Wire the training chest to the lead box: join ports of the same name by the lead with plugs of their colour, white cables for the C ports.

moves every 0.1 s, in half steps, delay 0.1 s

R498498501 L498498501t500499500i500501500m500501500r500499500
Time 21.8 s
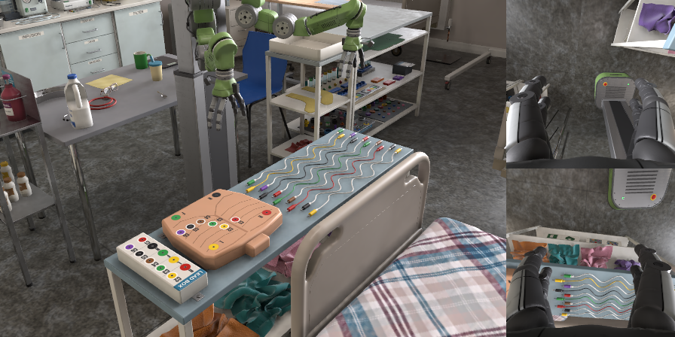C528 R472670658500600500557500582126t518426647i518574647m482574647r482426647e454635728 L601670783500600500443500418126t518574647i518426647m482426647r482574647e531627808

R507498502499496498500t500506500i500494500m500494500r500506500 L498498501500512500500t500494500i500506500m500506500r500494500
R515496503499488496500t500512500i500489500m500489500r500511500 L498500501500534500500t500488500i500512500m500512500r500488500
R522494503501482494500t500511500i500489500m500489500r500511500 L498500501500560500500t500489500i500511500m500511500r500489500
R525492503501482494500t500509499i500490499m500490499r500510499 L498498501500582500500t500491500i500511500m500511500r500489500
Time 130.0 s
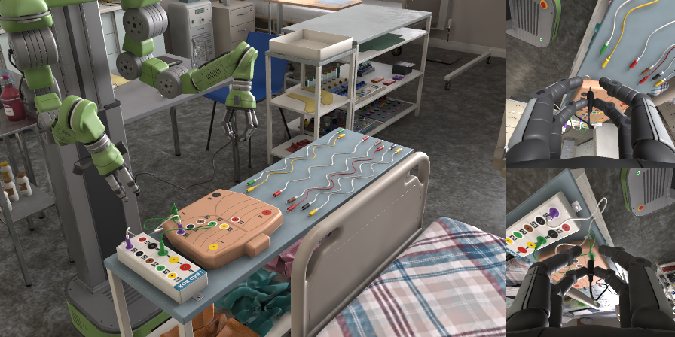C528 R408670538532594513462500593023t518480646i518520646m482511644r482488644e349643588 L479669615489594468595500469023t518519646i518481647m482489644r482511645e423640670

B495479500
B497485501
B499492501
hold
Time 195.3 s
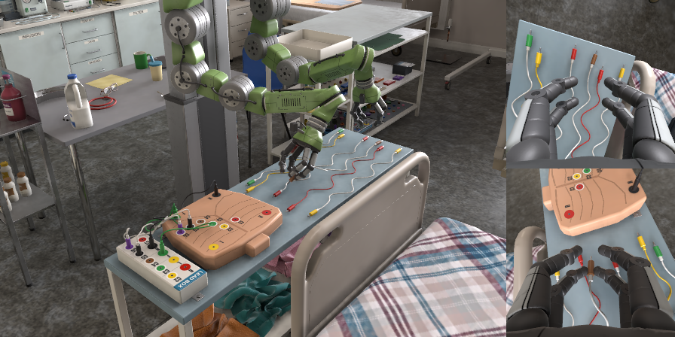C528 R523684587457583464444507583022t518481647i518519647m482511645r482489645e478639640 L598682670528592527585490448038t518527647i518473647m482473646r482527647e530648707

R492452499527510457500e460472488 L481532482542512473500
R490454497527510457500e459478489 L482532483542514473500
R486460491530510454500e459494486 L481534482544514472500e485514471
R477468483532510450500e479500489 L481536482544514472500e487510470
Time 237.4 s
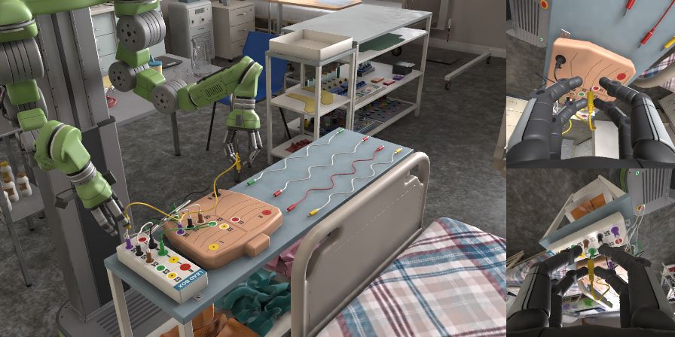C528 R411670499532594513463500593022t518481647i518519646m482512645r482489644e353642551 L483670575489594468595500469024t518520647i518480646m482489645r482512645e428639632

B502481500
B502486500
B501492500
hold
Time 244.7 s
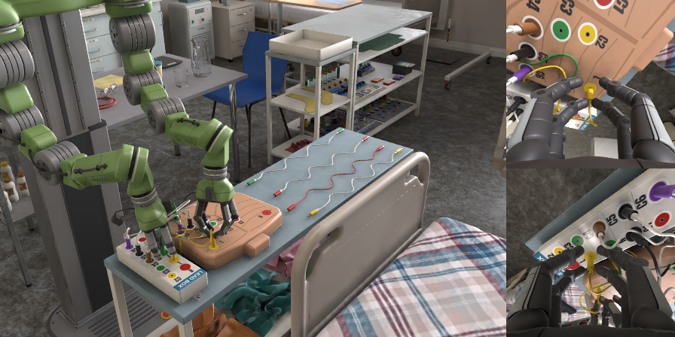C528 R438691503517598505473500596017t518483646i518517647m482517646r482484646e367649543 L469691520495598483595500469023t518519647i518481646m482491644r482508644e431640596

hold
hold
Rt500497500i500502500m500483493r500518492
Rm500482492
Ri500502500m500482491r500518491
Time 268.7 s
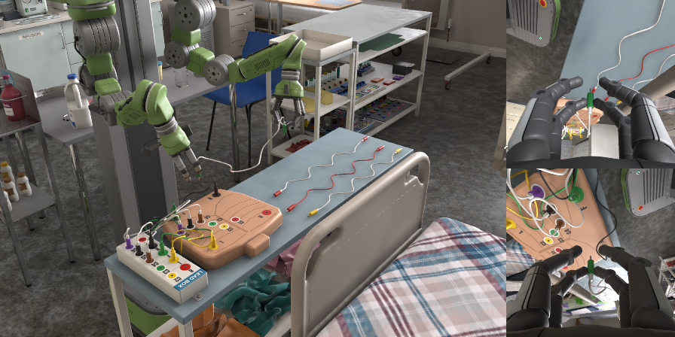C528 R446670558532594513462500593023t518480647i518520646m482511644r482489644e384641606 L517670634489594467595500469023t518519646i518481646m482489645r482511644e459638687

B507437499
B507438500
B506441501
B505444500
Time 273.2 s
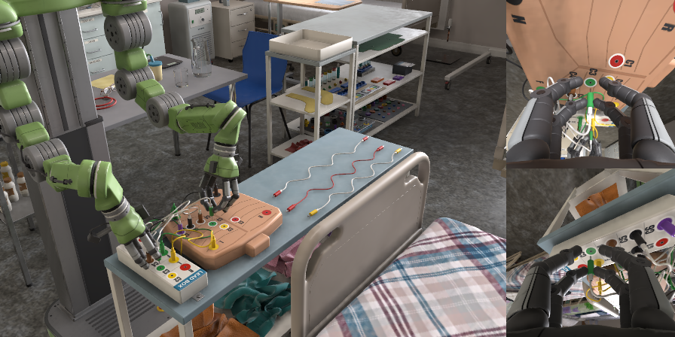C528 R431689494532594514462499593023t518480647i518520646m482511644r482489644e361646542 L468689546481594473583501444023t518519646i518481646m482489645r482511644e427644618

hold
hold
R500506503 L500508503498500501500
R500512503 L498516504496500501500
R500514503501500502500 L498516504
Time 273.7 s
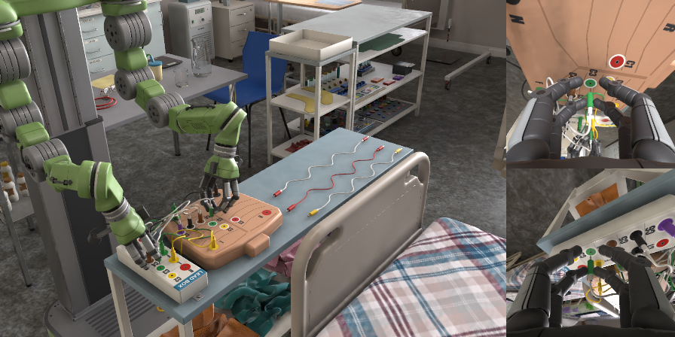C528 R431690494532594514462499593023t518480647i518520646m482511644r482489644e361646542 L468690546480594472583501444023t518519646i518481646m482489645r482511644e427644619

R498512504 L498512504
R498510504 L498510501
R498510501 L498510501
R498510501498500501500 L498508501503500498500
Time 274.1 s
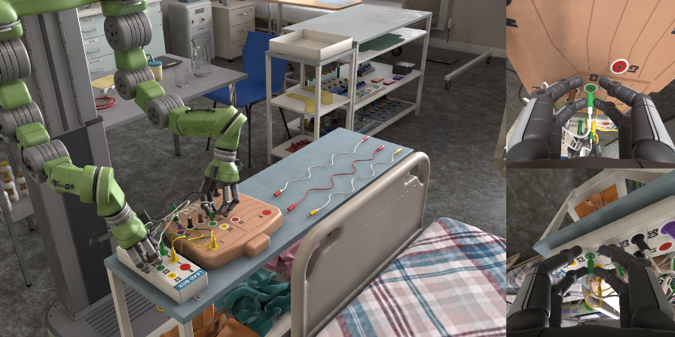C528 R431693495531594515462498593023t518480647i518520646m482511644r482489644e361647542 L467693547480594471583500444023t518519646i518481646m482489645r482511644e426646620

R498510501496500505500 L498508501506500495500
R498510501496500508500 L498508501511500494500
R500510503497500510500 L498508501512500493500
R497512502498500507500 L498506501508500494500
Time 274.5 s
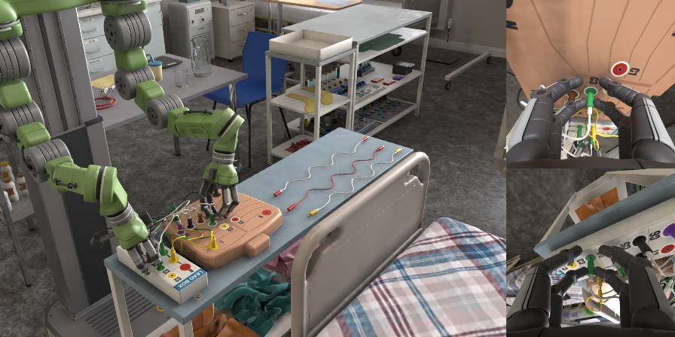C528 R431694494527595512462499593023t518480647i518520646m482511644r482489644e362647542 L467695547484596477583500444023t518519646i518481646m482489645r482511644e426646618

R497512502498500504500 L498504501505500496500
hold
R498506501500500503500 L498504501
hold
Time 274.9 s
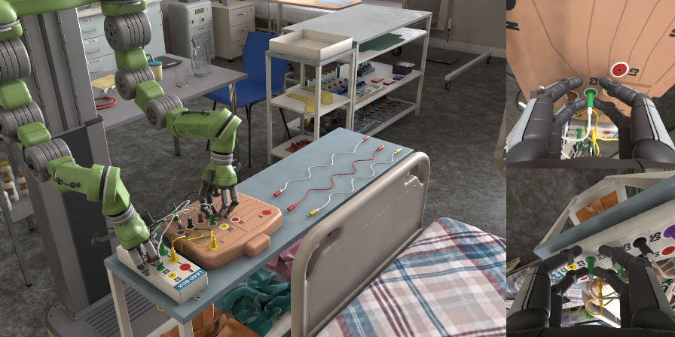C528 R431694494526596512462499593023t518480647i518520646m482511644r482489644e363647542 L467695547486597479583500444023t518519646i518481646m482489645r482511644e426646617

hold
R498502501t500503500i500498500m500505503r500494503 L498500501t500497500i500502500m500496502r500505502
R498498501t500503499i500496499m500501502r500499502 L498498501t500497499i500504499m500500501r500501501
R498498501t500510496i500486495m500491497r500509497 L498498501t500491497i500513496m500510497r500491497
Rt500501500i500498500m500504501r500497501 Lt500499500i500501500m500496501r500504501
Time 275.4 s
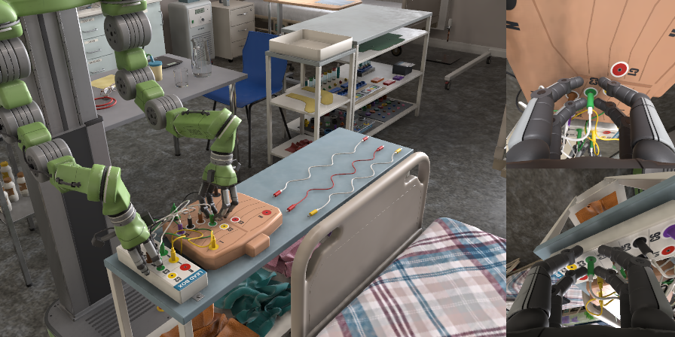C528 R431694494525596512462499593018t518483646i518517646m482513646r482487646e363647542 L467695547486597480583500444017t518517646i518484646m482487646r482513645e426646617

R498496504 L498496501m500494501r500505502
R498494504m500506502r500494502 L498494501i500495502m500494501r500506502
R500490503496500505500m500505501r500497501 L498490501503500498500m500497501r500503501
R502484503494500512500r500499500 L497484500508500494500m500500501r500501500
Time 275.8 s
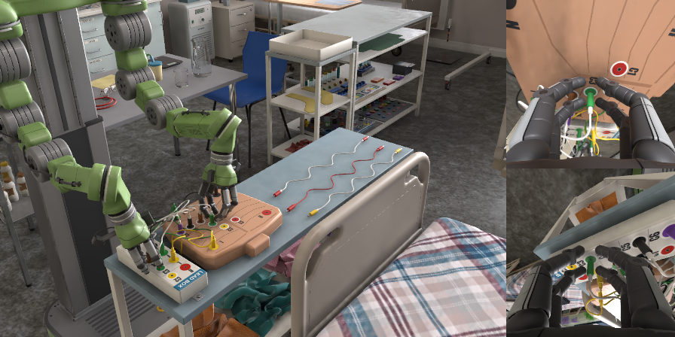C528 R431694494525596511462499593015t518484646i518516646m482517647r482483647e363646543 L467694547486597480583500444016t518516646i518484646m482483647r482517647e426645617

R502484503494500512500m500501500 L499482498508500494500m500501500r500499500
R502486503494500509500m500499500 L499484498506500495500
R500492503495500506500
Rm500498499
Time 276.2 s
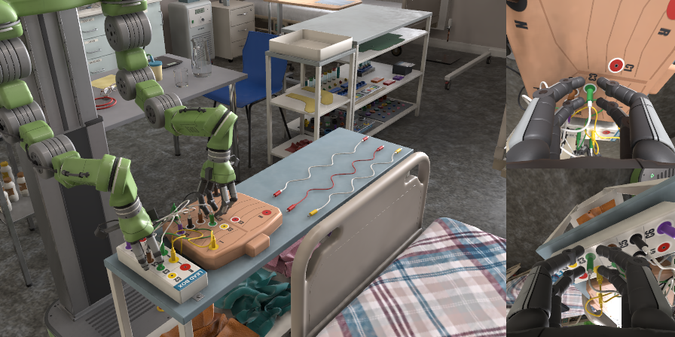C528 R431691495517598507462500593016t518484646i518516646m482518647r482483647e366643543 L467691546490598485583500444016t518516646i518484646m482483647r482517647e426643615

L497498502
R498498501m500499500
hold
hold
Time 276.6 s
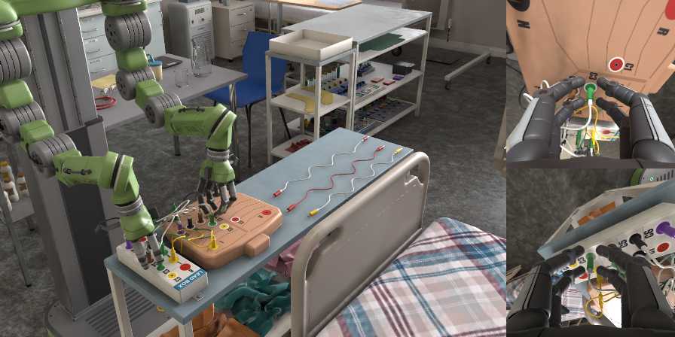C528 R431691494516598507462500593016t518484646i518516646m482517647r482483647e366643543 L467691546490598485583500444016t518516646i518484646m482483647r482517647e426643615

Lt500503501i500496501m500509500r500491500
Lm500518492r500482492
Lt500503500i500497500m500518492r500482492
Lm500518491r500482491
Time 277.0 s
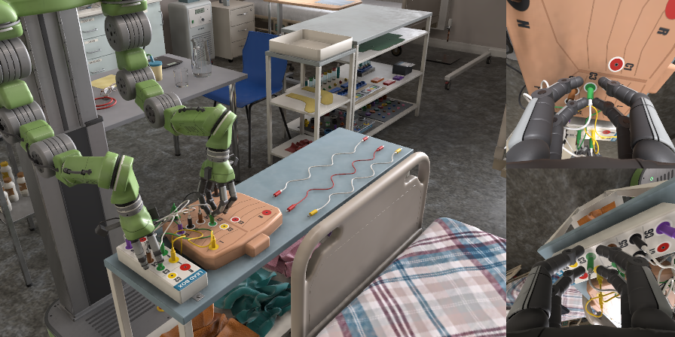C528 R431691494516598507462500593016t518484646i518516646m482517647r482483647e366643543 L467691546490598485583500444022t518519647i518481647m482491645r482509645e426643615

Lm500517491r500483491
hold
Lr500483491
Lm500517491
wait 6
Rt500497500i500504500m500482492r500518493
Rr500518492
Rm500482491r500518491
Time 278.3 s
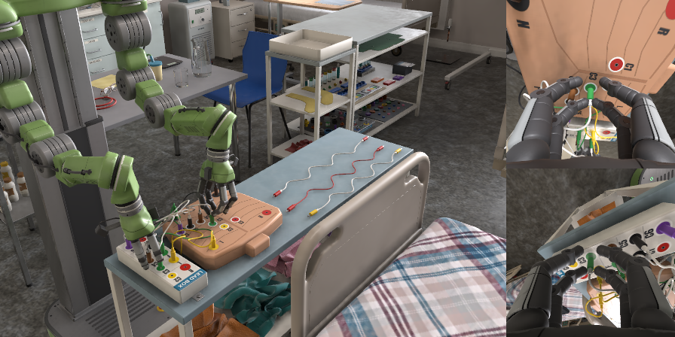C528 R431691494516598507463500593021t518481646i518518646m482509644r482491644e366643543 L467691546490598485583500444024t518520646i518480646m482491645r482509645e426643615

Rm500483491r500517491 L498496504
hold
hold
hold
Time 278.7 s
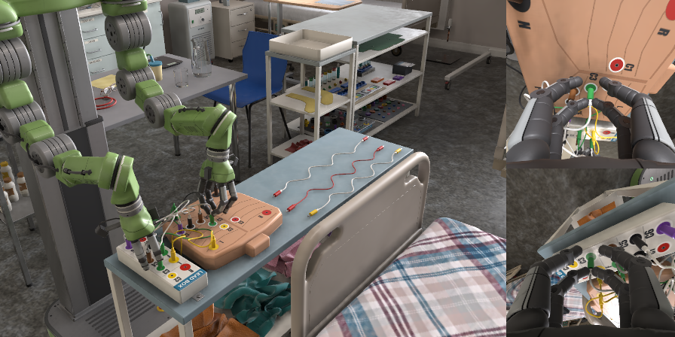C528 R431691494516598507463500593023t518481646i518520646m482509643r482491643e366643543 L467691546490598485583500444024t518520646i518480646m482491645r482509645e425643615

hold
L498498501
hold
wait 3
R498494504
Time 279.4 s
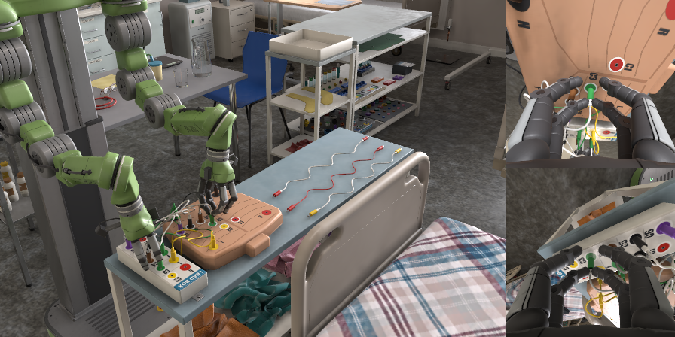C528 R431691494516598507462500593023t518481646i518520646m482509643r482491643e366643543 L467691546490598485583500444024t518520646i518480646m482491645r482509645e425643615

hold
hold
R500498503 L500498503502500499500
R500500503 L498502504
